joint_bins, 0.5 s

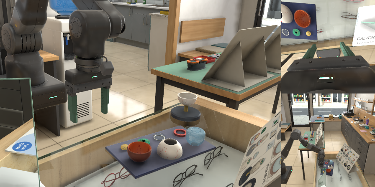R joints -2 44 78 0 58 3, 603 -43 948, -1 0 -100, 0 -100 0, 82. Torso joints 479. Camera 1195 -416 1264, -69 64 -35, 67 74 4

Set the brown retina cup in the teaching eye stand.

104 166 85 128 133 152 190 128
